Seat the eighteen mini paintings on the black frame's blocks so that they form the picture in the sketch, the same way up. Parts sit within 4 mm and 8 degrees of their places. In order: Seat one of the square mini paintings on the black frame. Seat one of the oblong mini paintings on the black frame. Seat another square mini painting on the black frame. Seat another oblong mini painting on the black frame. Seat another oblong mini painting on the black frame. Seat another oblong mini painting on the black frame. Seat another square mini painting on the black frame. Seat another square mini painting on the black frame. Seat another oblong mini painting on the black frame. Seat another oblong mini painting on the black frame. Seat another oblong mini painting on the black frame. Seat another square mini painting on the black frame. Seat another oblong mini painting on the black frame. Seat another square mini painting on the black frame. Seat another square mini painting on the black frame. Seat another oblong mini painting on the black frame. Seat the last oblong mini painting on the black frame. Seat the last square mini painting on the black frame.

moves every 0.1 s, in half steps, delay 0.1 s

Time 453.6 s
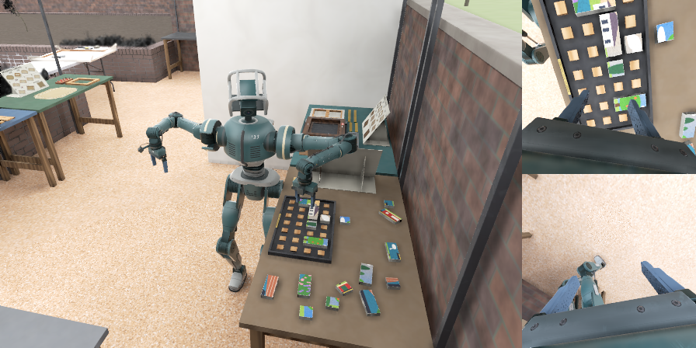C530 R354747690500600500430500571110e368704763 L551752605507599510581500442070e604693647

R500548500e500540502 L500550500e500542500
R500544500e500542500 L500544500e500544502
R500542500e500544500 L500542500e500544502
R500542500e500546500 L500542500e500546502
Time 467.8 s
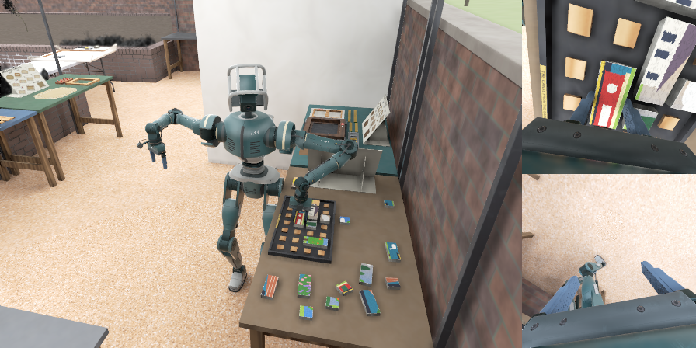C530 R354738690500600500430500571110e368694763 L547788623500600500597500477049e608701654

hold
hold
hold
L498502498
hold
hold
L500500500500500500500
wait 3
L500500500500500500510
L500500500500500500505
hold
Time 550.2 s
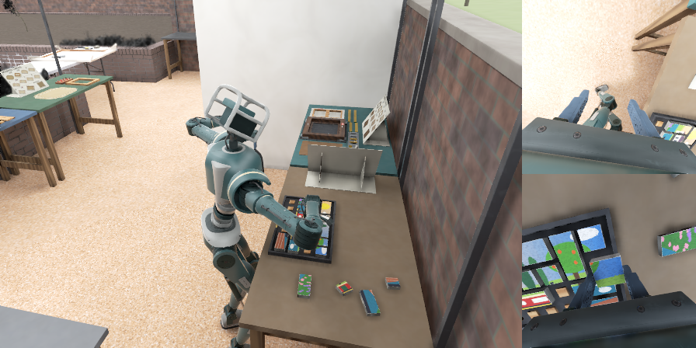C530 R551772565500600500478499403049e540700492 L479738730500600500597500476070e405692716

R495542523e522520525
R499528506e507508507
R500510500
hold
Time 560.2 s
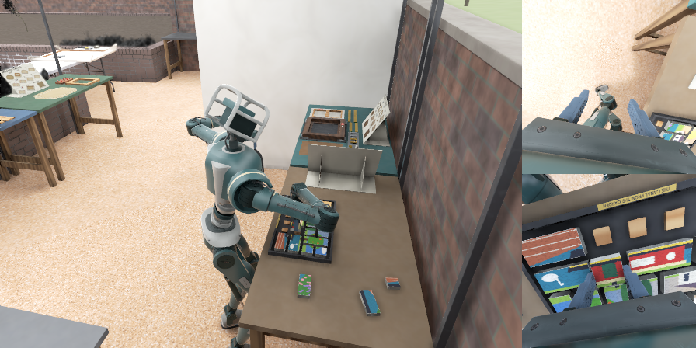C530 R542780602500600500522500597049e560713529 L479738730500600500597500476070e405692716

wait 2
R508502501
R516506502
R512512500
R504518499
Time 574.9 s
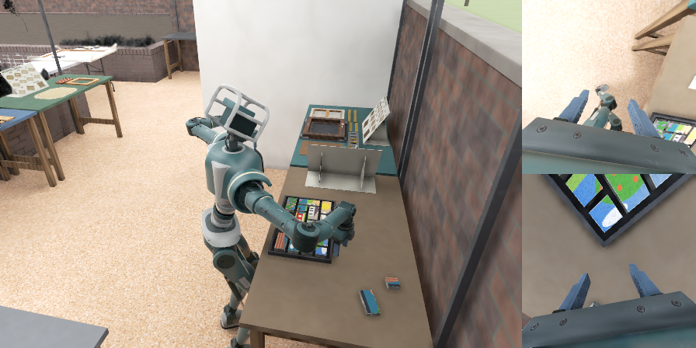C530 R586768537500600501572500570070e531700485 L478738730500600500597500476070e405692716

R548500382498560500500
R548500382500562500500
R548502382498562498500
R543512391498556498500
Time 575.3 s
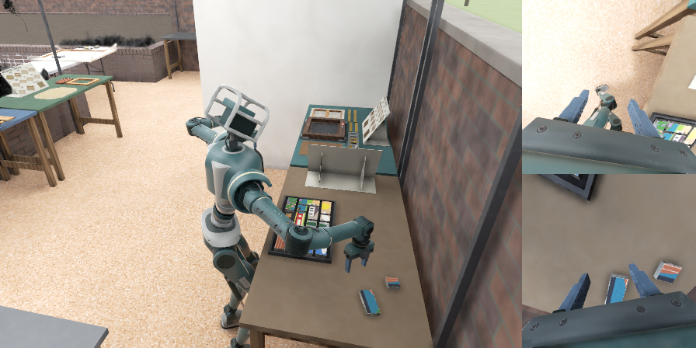C530 R596768511499600501595500530070e528700482 L478738730500600500597500476070e405692716

R535538416500542500500e513502508
R525558446500526500500
R513560476498512498500
R501550496
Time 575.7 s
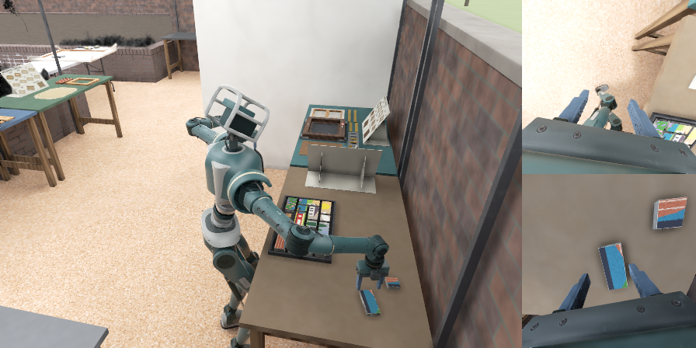C530 R602777495500600501600500503070e531702485 L479738730500600500597500476070e405692716

R500526502
hold
hold
hold
hold
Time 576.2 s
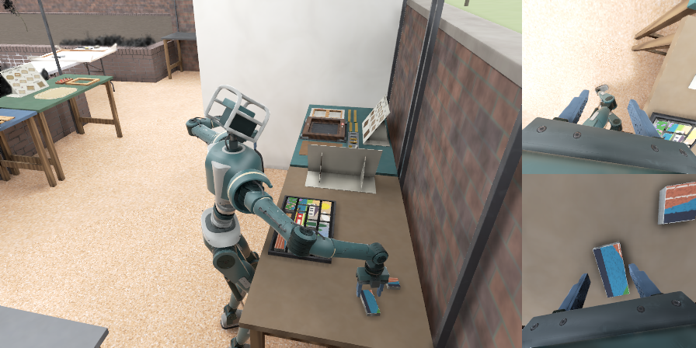C530 R602782495500600500600500503070e531702485 L479738730500600500597500476070e405692716

R505508493
R508518487500498500500
R507524491
R502526498
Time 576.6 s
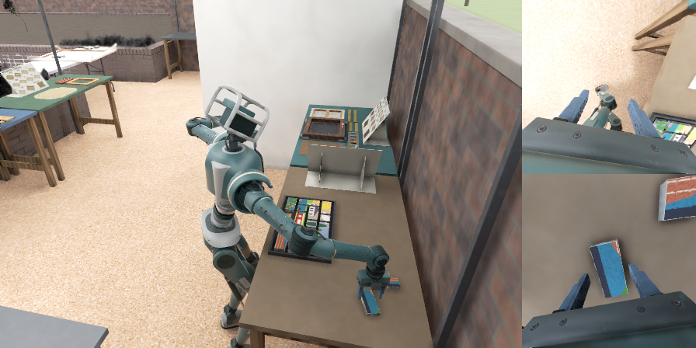C530 R603785493500600500600500503070e533704486 L479738730500600500597500476070e405692716

R500522500
R500518500
hold
hold
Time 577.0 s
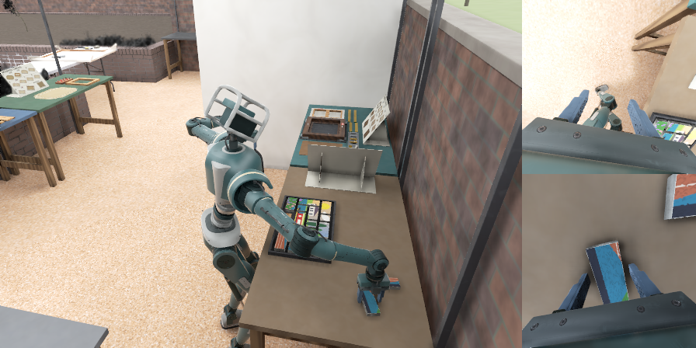C530 R603788493500600500600500503070e534705487 L479738730500600500597500476070e405692716

R500500500500500500473
hold
hold
hold
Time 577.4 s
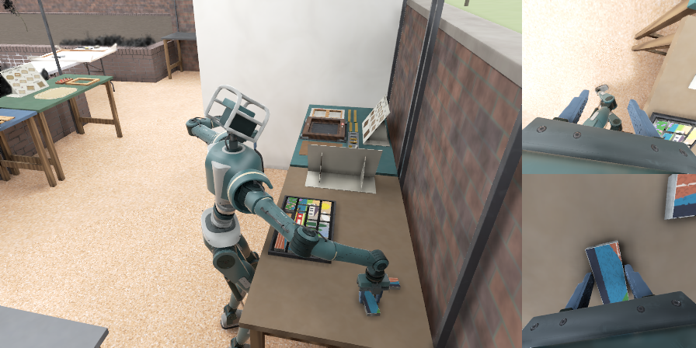C530 R603788493500600500600500503050e534705487 L479738730500600500597500476070e405692716

hold
hold
R500500500500500500492
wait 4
R500480500
R500456500
R499430504500498500500
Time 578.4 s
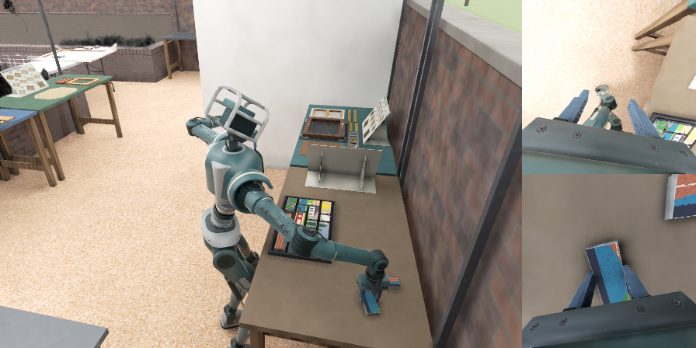C530 R604786493500600500600500503049e533704486 L479738730500600500597500476070e405692716

R492418513500490500500
R472430548500470500500
R453452583500448502500
R442476605500434502500
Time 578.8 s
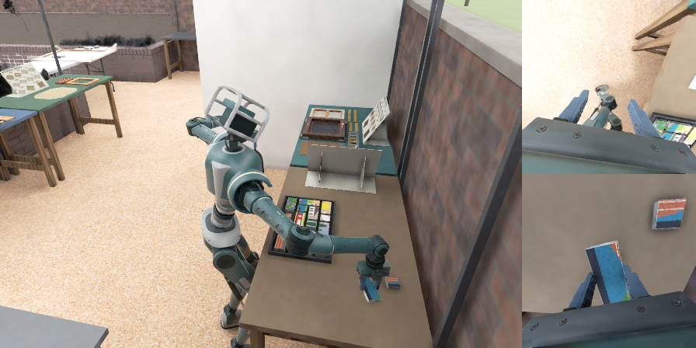C530 R600771500501600500598500519049e527699482 L479738730500600500597500476070e405692716

R437494612502430500500
R433502614502428500500
R435500616500428502500
R436500618500428502500e527502516
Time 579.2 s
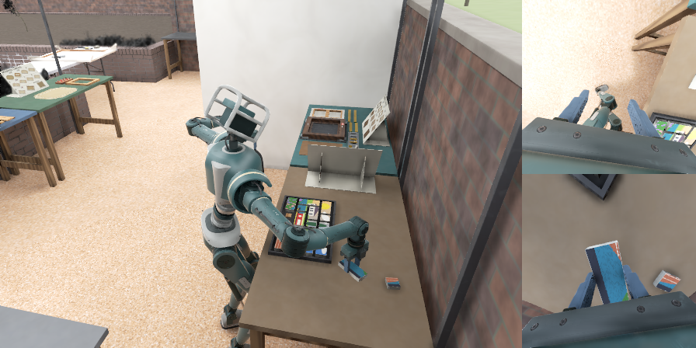C530 R586769524501600500575500566049e527700482 L478738730500600500597500476070e405692716

R435502616500428502500e533498520
R437502614502428502500
R437500616502428502500
R437500616502428500500
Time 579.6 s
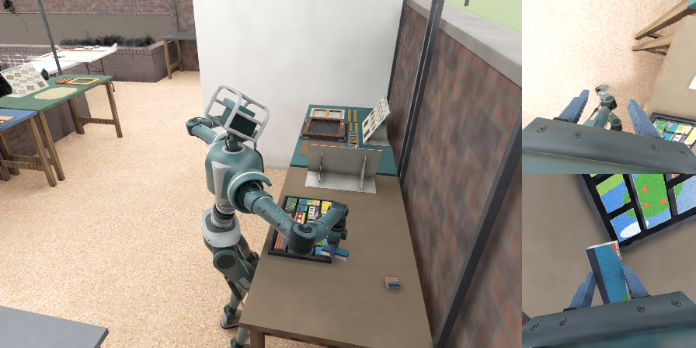C530 R573769550500600500530500595049e536701488 L478738730500600500597500476070e405692716

R437500614500428500500
R437500614500428500500
R437500614500428500500e571508589
R437500614502428502500
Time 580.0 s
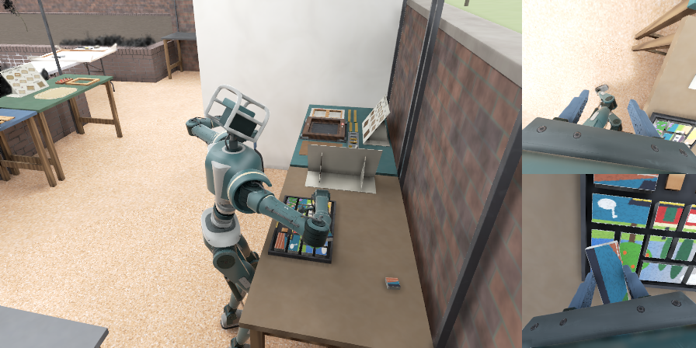C530 R560769575500600500476501597049e551703505 L479738730500600500597500476070e405692716

R437500614502430502500
R437500614500430502500
R439500613500428500500
R439500615502428500500
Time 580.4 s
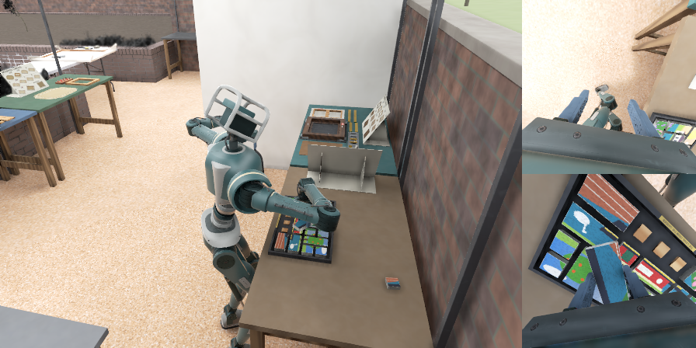C530 R546769601500600499430500571049e562706531 L479738730500600500597500476070e405693716

R441502611502432500500e515500633
R449518596502440502500
R460536574502454502500
R476550544502474500500
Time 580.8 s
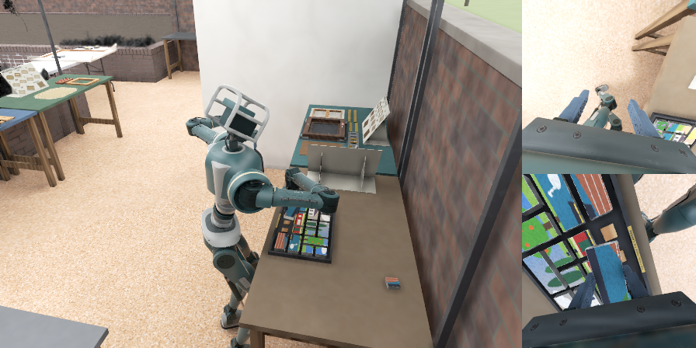C530 R534771623500600500405500530049e563708556 L478738730500600500597500476070e405692716

R492550517502490500500
R498532502
R500512498500500500500
hold
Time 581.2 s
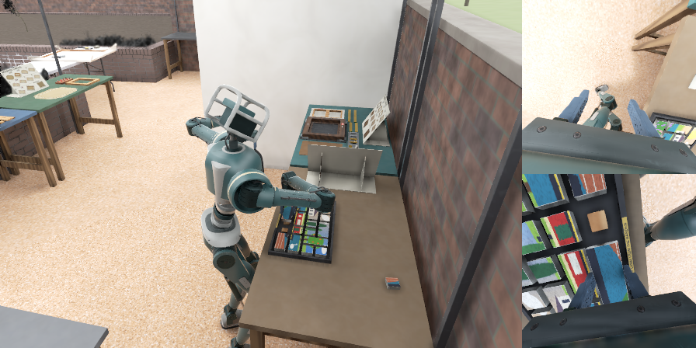C530 R532780627500600500402500522049e562712559 L479738730500600500597500476070e405692716

hold
hold
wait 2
R501512504
R501522508
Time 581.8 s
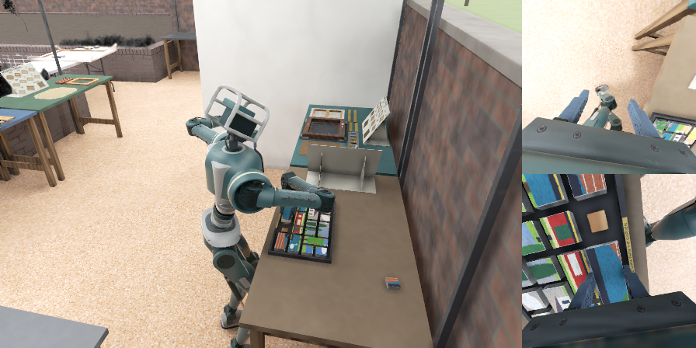C530 R532781627500600500403500522049e562713559 L478738730500600500597500476070e405692716

R501526506
R500524502
R500522500
R500516500
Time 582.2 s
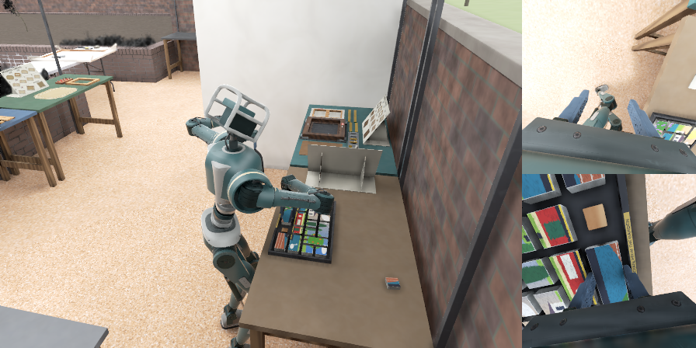C530 R532786628500600500403500522049e561716560 L479738730500600500597500476070e405692716

R500508500
hold
R500504500
hold
hold
R500500500500500500500
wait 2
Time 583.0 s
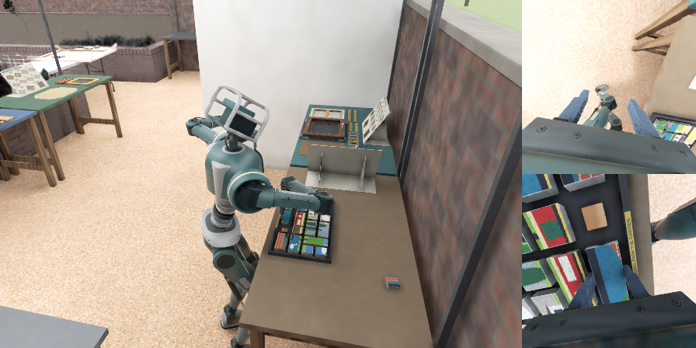C530 R532787628501600500403501522049e561716560 L479738730500600500597500476070e405692716

hold
R500500500500500500510
R500500500500500500505
hold
hold
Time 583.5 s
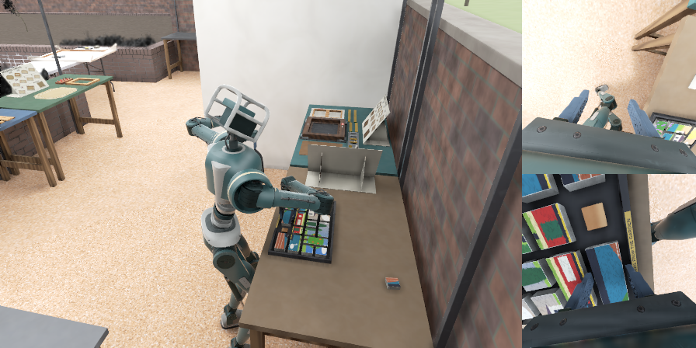C530 R532787628501600500403501522054e561716560 L479738730500600500597500476070e405692716

R500492500
R500476500
R504454499
R507432493500504502500
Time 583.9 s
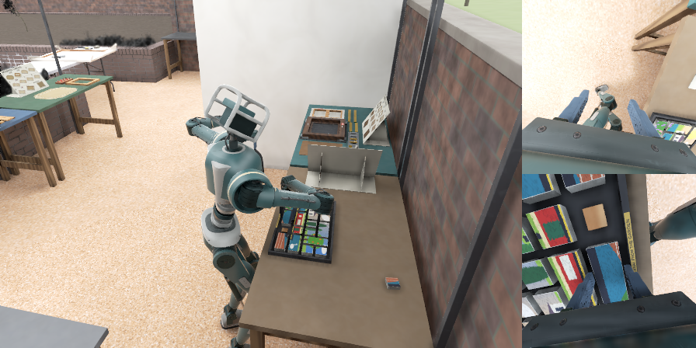C530 R532783628501600500403501522054e562713560 L479738730500600500597500476070e405692716

R521426477502510500500
R549444447504520499500
R572468421504528499516
R584488408504534499500
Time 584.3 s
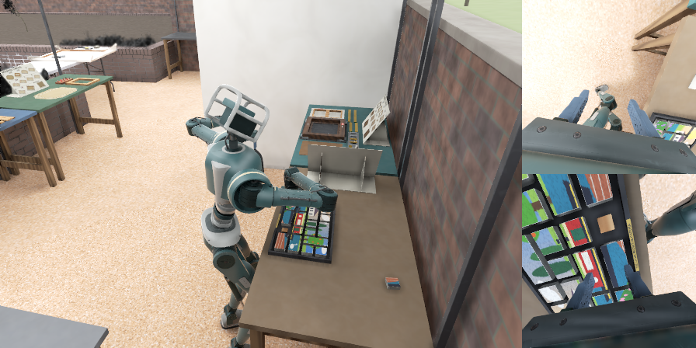C530 R540770620501600502406500533054e564706544 L478738730500600500597500476070e405692716

R586496407504534497500
R588500407506534497500
R588500407505536495500
R588502405503536495500
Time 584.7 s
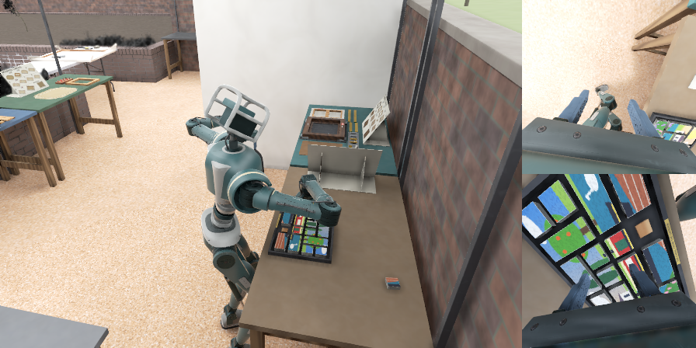C530 R559769599503600506417499556070e558705518 L478738730500600500597500476070e405692716

R588502405503536495500e458484415
R588500407503536495500
R590500407503534495500
R590500405503534495500
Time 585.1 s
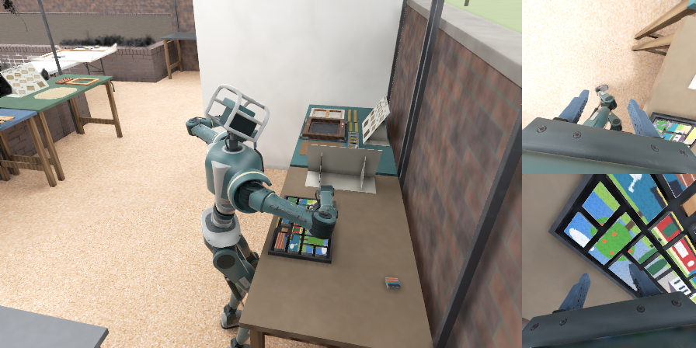C530 R578769578508599507435500576070e549702502 L479738730500600500597500476070e405692716

R590500405503536495500
R590500405503536494500
R590500405503536494500
R590500405501536494500
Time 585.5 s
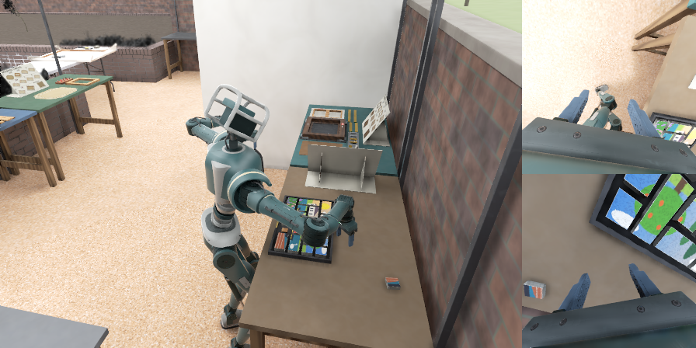C530 R597769557514599507457499591070e542702494 L478738730500600500597500476070e405692716

R590500405501534494500e497494496
R590500405501534494500
R590500405501536492500
R590500405499536492500
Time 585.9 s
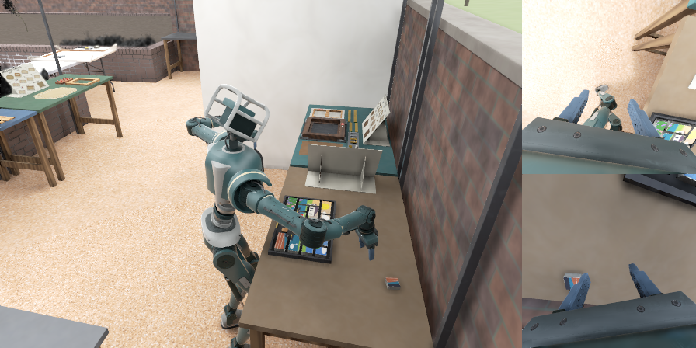C530 R616769535519598504483499599070e543701495 L478738730500600500597500476070e405692716

R585510411499532494500
R569530430499526494500
R548550453499518496500
R525556476499510496500
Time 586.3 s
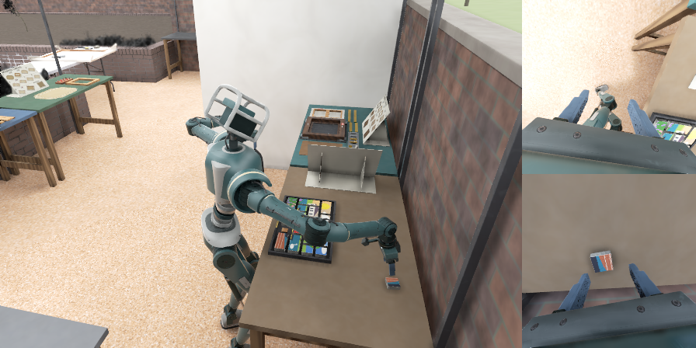C530 R632773517523597499505499600070e548705501 L479738730500600500597500476070e405692716

R507548495
R500526502
hold
hold
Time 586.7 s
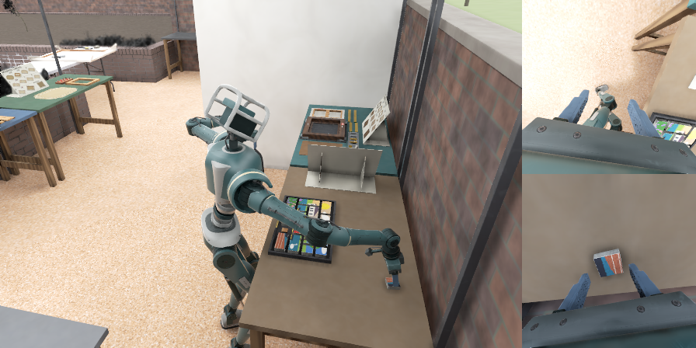C530 R634781515524597499508500600070e549708503 L479738730500600500597500476070e405692716

hold
hold
R506516501
R510532501
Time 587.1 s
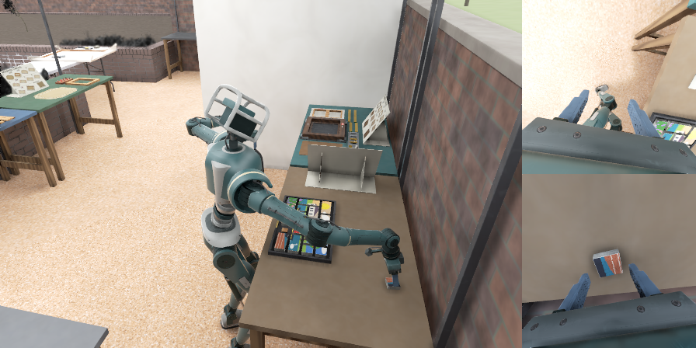C530 R634782515525597498508500600070e549709504 L478738730500600500597500476070e405692716

R506534501
R502526500
R500512500500500500500
R500504500
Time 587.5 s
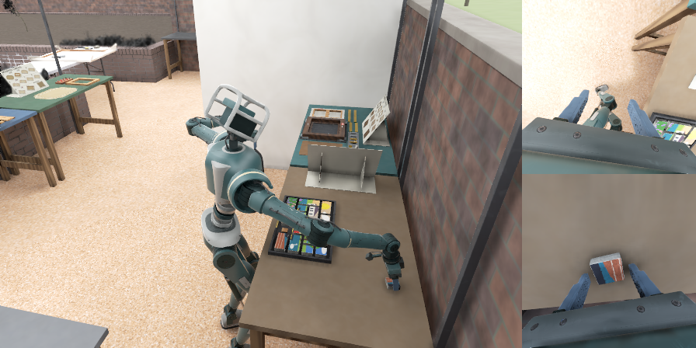C530 R635787516524597498507500600070e551711507 L478738730500600500597500476070e405692716

hold
R500500500500500500473
hold
hold
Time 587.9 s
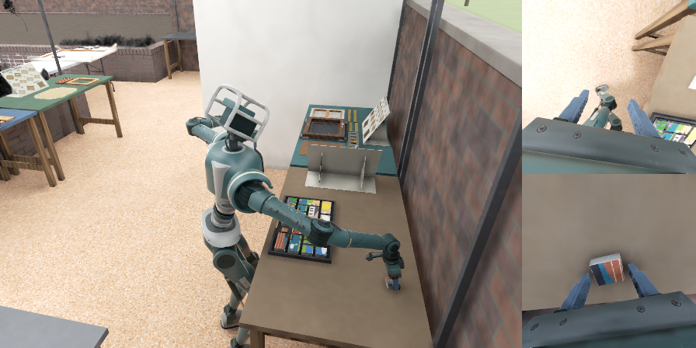C530 R635787516524597498507500600058e551711507 L479738730500600500597500476070e405692716

hold
hold
hold
R500500500500500500492
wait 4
R500480500
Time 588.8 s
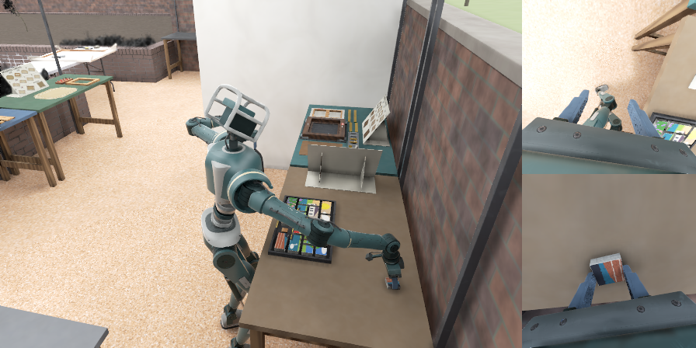C530 R635787516524597498507500600049e551711507 L479738730500600500597500476070e405692716

R498456500
R495430505500498500500
R486420516500494500500
R460434548500482500500
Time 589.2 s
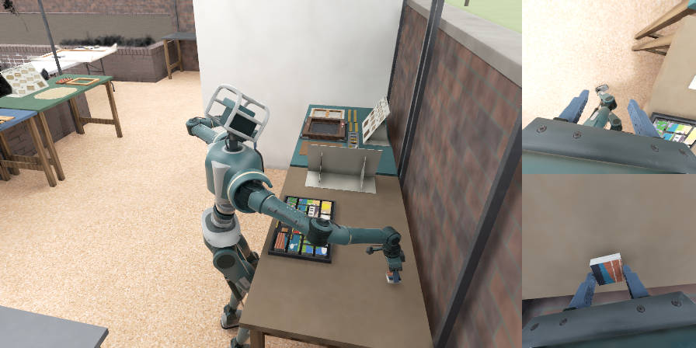C530 R634774517525597499505500600049e548705502 L479738730500600500597500476070e405692716

R432460578500470502500e472472459
R416482594500464502500
R411496601500462502500
R409502603500462502500
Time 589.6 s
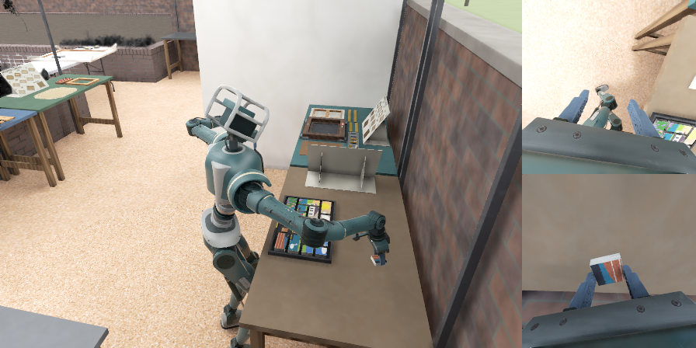C530 R618768536524597504481500598049e542701494 L478738730500600500597500476070e405693716

R407502604500460502500
R407502600500460502500
R407502600500460502500
R405502598502462502500e512500512
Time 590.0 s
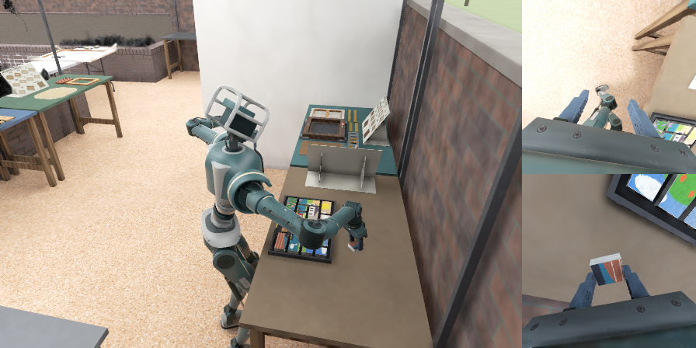C530 R598769558522597511453501588049e542702493 L478738730500600500597500476070e405693716

R402502594502462500500e517496518
R398500591500460500500e519506520
R397500585500460502500e524510529
R394502581500462502500e529508534
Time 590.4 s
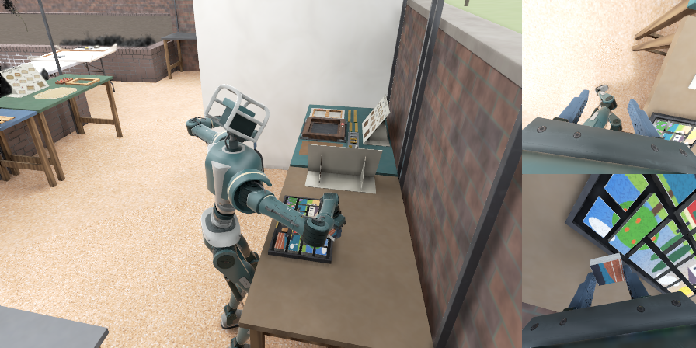C530 R577769579517597517430500571049e546703498 L478738730500600500597500476070e405692716

R391500576500462500500
R387500572500462500500
R384500569500462502500
R381500561500462502500
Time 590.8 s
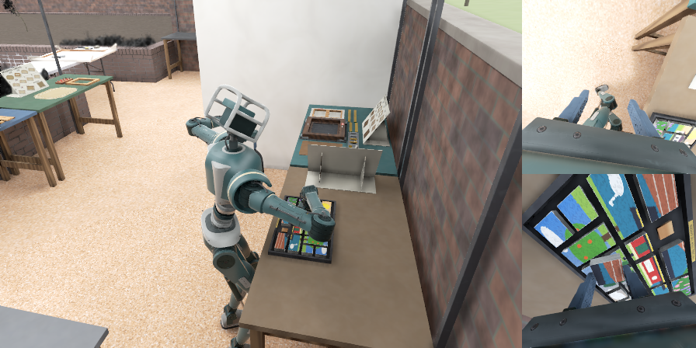C530 R552769595512597521412500548049e553706509 L478738730500600500597500476070e405692716

R382502553500462500500e535518578
R395516545500466500500e529524579
R418532536500474502500e518534568
R448546521500484502500
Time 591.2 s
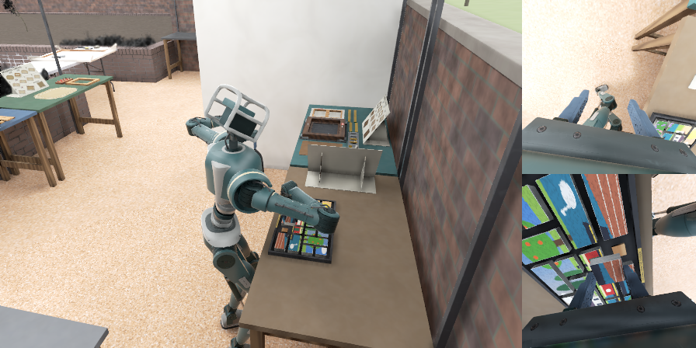C530 R530772606506597523403500525049e560711526 L479738730500600500597500476070e405692716

R479550509
R494532503
hold
hold
